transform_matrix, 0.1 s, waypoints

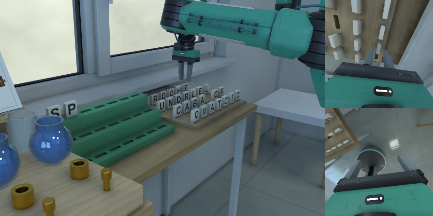R 468 -238 265, 0 0 -100, 0 -100 0, 110. L 711 77 53, 0 0 -100, 97 22 0, 28. Base. Camera -266 1002 369, 73 -60 -32, -63 -78 2
right matrix: 1.000 -0.001 -0.002 0.468 -0.001 -1.000 0.000 -0.238 -0.002 0.000 -1.000 0.265; gripper: 0.110
left matrix: -0.224 0.975 0.003 0.711 0.975 0.224 -0.004 0.077 -0.005 0.002 -1.000 0.053; gripper: 0.028
base: 0.000 0.000 0.000

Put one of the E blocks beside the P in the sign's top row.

right matrix: 1.000 0.000 -0.001 0.468 0.000 -1.000 0.000 -0.238 -0.001 0.000 -1.000 0.265
left matrix: -0.219 0.976 0.003 0.711 0.976 0.219 -0.002 0.077 -0.002 0.002 -1.000 0.034
